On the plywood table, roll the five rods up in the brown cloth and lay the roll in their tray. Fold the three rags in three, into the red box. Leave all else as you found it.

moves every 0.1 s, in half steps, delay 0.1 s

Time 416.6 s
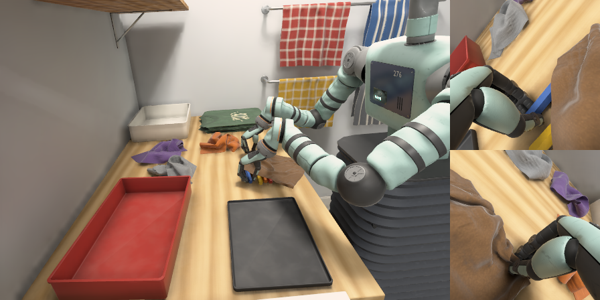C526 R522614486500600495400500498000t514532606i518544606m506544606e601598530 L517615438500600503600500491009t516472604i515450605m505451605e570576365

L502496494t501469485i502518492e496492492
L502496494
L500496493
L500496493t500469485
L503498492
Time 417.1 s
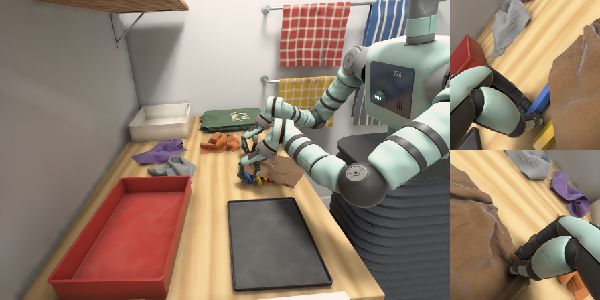C526 R522615486500600495400500498000t514532606i518544606m506544606e601598530 L517615436500600503600500491009t516472604i514450604m504452605e569575363

L503498492
L500496493
L500496493t499469485i503519492m500510495
L500496493
L501496491
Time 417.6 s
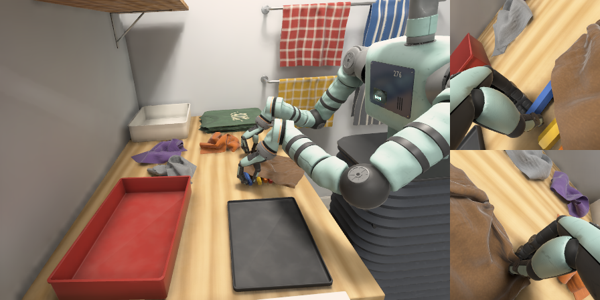C526 R522614486500600495400500498000t514532606i518544606m506544606e601598530 L516615434500600503600500491009t515472604i514450604m504452605e569575362

L501498491
L502498494t499469485
L502496494
hold
hold
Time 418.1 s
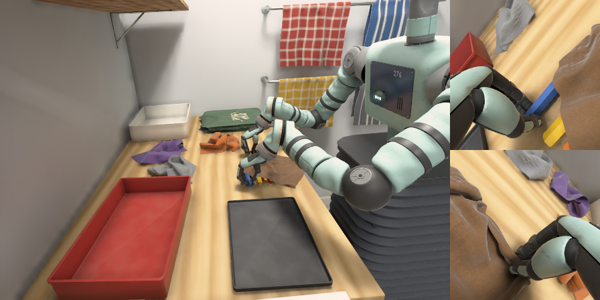C526 R522614486500600495400500498000t514532606i518544606m506544606e601598530 L516615433500600503600500491009t513472604i514450605m504451605e570575361

hold
hold
hold
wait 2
Lt499470485i503520491
hold
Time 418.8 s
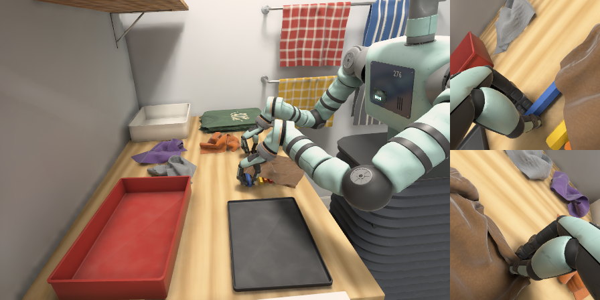C526 R522614486500600495400500498000t514532606i518544606m506544606e601598530 L516615433500600503600500491009t512472604i514450605m504451605e570575360

hold
hold
Lt503470486i501518491m500514493
hold
hold
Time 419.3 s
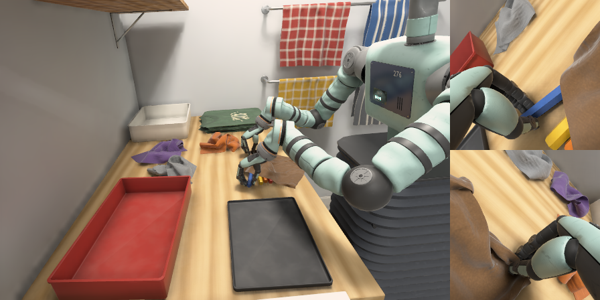C526 R522614486500600495400500498000t514532606i518544606m506544606e601598530 L516615433500600503600500491010t509472604i514451604m504449605e570575360

hold
hold
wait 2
Lt505469486i503518492
L502496497
L502496494501502498500
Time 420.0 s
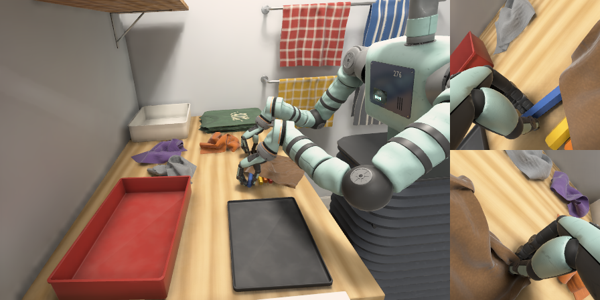C526 R522614486500600495400500498000t514532606i518544606m506544606e601598530 L516615433500600503600500491010t509473604i514451604m504450605e570575360

L501498491
L501498491t505468485
L500496490
L501496488
L501496488
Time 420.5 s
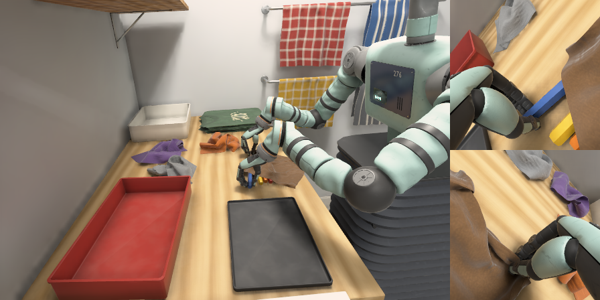C526 R522615486500600495400500498000t514532606i518544606m506544606e601598530 L516615431501600504600499490010t510473605i514451604m504450605e570575359

L501496488
L499496487
L499496487
L500496486
L501496488
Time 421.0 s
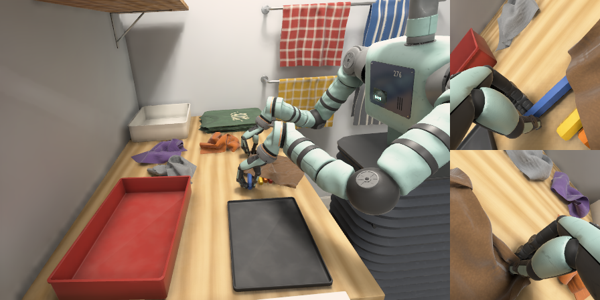C526 R522615486500600495400500498000t514532606i518544606m506544606e600598530 L516615428501600503600499490010t511473605i514451604m504451605e571575357

L501496491
L501496491
L501496491
L501498491
L502498490
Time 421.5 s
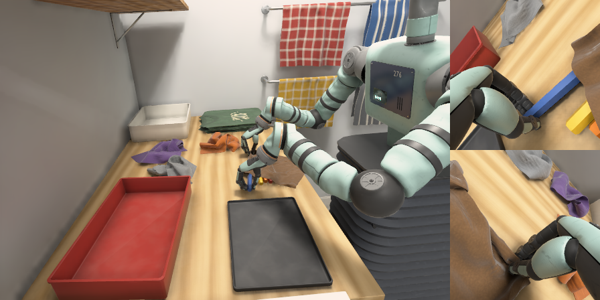C526 R522614486500600495400500498000t514532606i518544606m506544606e601598530 L516615426501600503600499490010t510473605i514451604m504451605e571575354

L502496490
L500496493
L501496496
hold
hold
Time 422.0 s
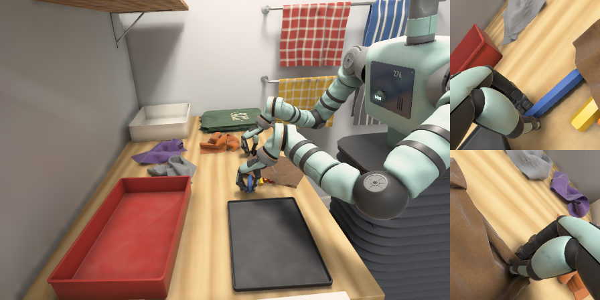C526 R522614486500600495400500498000t514532606i518544606m506544606e601598530 L515615424501600504600499490010t510473605i514451604m504451605e572574353

L501498498
L502496494
L502494487
L501492481497498501500
L500490478
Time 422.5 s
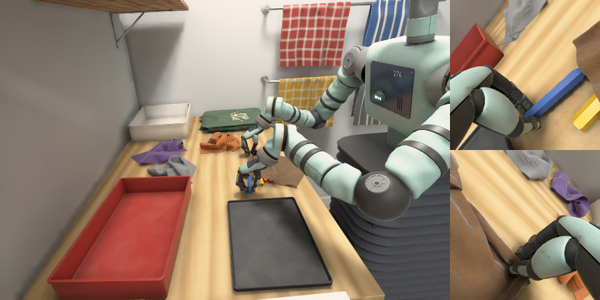C526 R522614486500600495400500498000t514532606i518544606m506544606e601598530 L515614422501600503600499490010t510473605i514451604m504451605e572574352

L499490477497500501500
L500490476497500501500t505468484i503519491m500512494
L498490474
L499492473497500501500
L499492473
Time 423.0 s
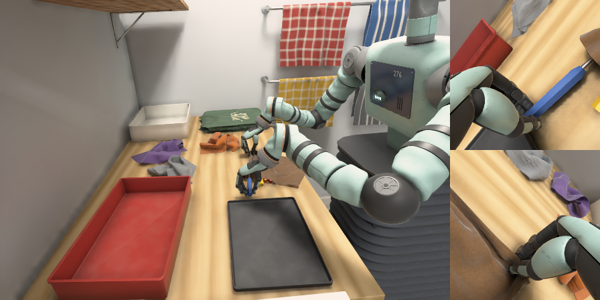C526 R522614485500600494400500498000t514532606i518544606m506544606e600598530 L515613416501600501600500491010t512473605i515451604m503451605e573573347

L499490473t503468485i502518492
L501490474
L500492476
L500492476e504488481
L499492473e505486479
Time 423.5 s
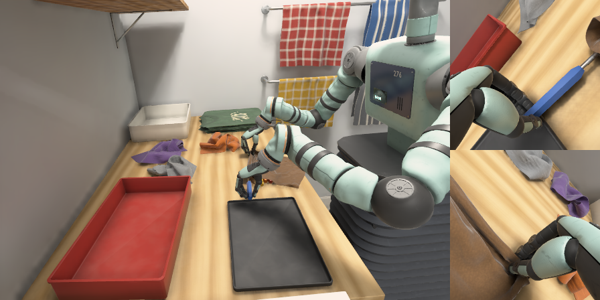C526 R522614486500600495400500498000t514532606i518544606m506544606e601598530 L514611410500600500600500491010t512473605i514451604m503451605e575571342

L500492478
L500492486
hold
hold
L502498497
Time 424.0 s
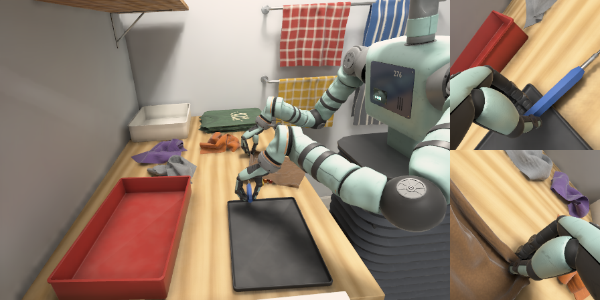C526 R522614486500600495400500498000t514532606i518544606m506544606e601598530 L514610405501600500600500491010t512473605i514451604m503451605e576569339

hold
hold
Lt502468484i502519491m500511495
hold
Li501518492m501510495
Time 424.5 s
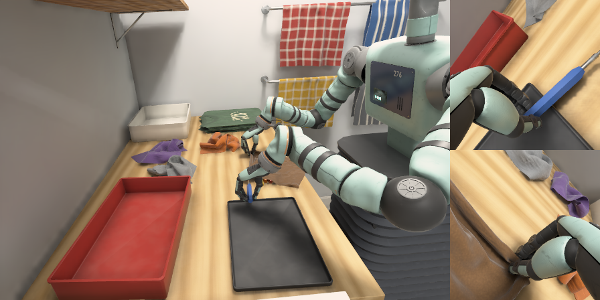C526 R522614485500600495400500498000t514532606i518544606m506544606e601598530 L514610405501600500600499491010t512473605i516451604m503451605e576569339

Li498514494m502510495
hold
Li500518492m501511494
Lt502469485i499517493m501512494
Li498515494
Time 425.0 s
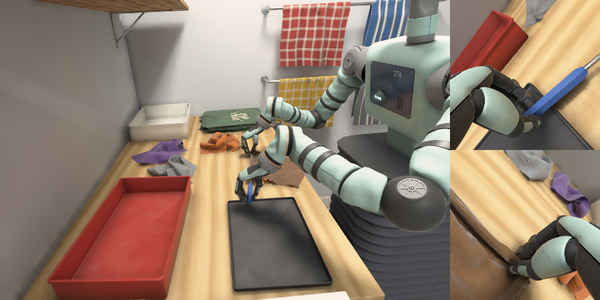C526 R522614485500600495400500498000t514532606i518544606m506544606e601598530 L514610405501600500600499491010t512472604i519450605m503449605e576569339

hold
Li500518492m500513493
L501496496
Li497515493
L500498493t503469485i493506498m501512495
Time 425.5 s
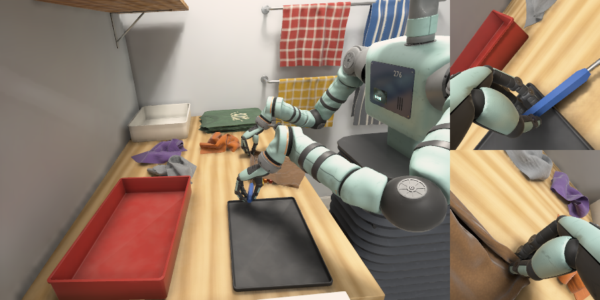C526 R522614486500600495400500498000t514532606i518544606m506544606e601598530 L514610405501600500600499491009t512473605i525452604m502449605e576569338

L501498491i493508497
L501496488i496516493m502511495
L501496488t503472486i497519491
L501498491
L500498493499498502500
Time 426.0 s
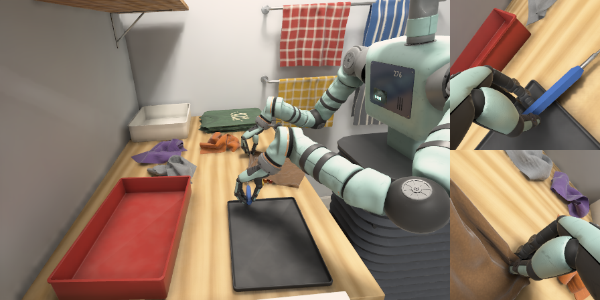C526 R522614485500600495400500498000t514532606i518544606m506544606e601598530 L514610403501600500600499491010t512470604i519448605m501448606e577568337

L500496490i496517493m502513493
L500496490
L501496488
L501496488
L499498487
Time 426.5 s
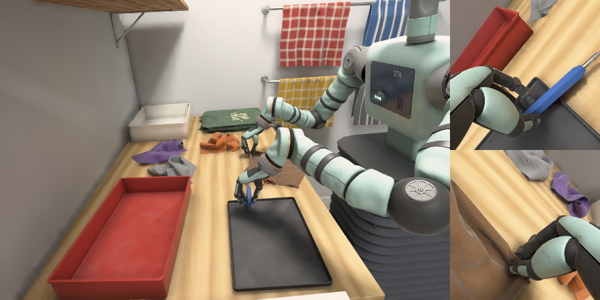C526 R522614485500600494400500498000t514532606i518544606m506544606e600598530 L514610401500600500600500492010t513471604i521448605m501449605e578568336

L500498490i495518492m503513494
L500496493
L502496494i497520491m503514493
L502498494i501522490
hold
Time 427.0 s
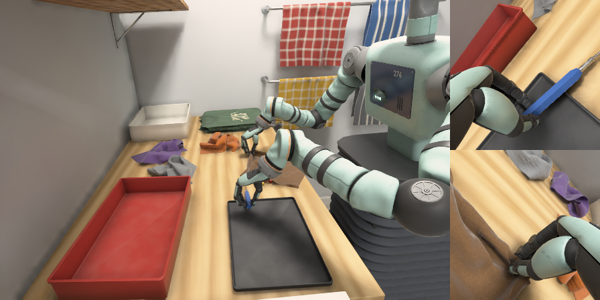C526 R522614486500600495400500498000t514532606i518544606m506544606e601598530 L513610398500600500600500492009t511470604i514448605m503449605e579567334

L501496498
Lt505471486i498517492m500515492
L503496499502500501500
Lt507470486i497515494
Lm502513494
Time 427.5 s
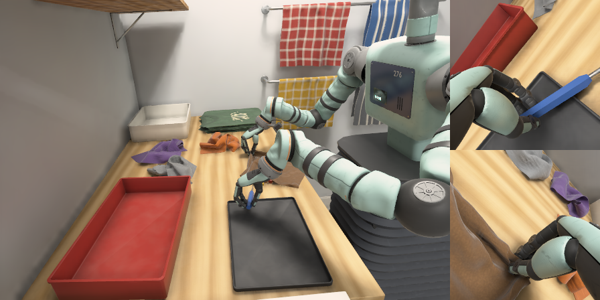C526 R522614486500600495400500498000t514532606i518544606m506544606e601598530 L513610398500600500600500492009t510472604i520451605m501449605e579567334

L503496499500502500500
R502496504 L504488498500510500500i498518492m503512495
R503496507 L507480497500520500500
R504494508 L511474498500528500500
R505494511 L513470495500534500500i496516492m501514492
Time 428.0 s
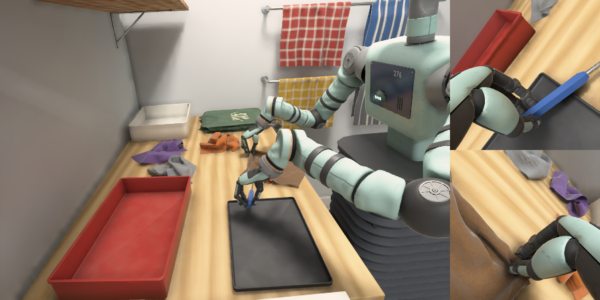C526 R522614486500600495400500498000t514532606i518544606m506544606e601597531 L514608397500600500599500484010t511472604i521451605m503449605e580566332

R505494511 L515472496498536499500
R505494511 L516478499498536499500
L512486501500536500500t506470485i499518492m502512494
R502496504 L507492500501538498500
L506494499501538498500
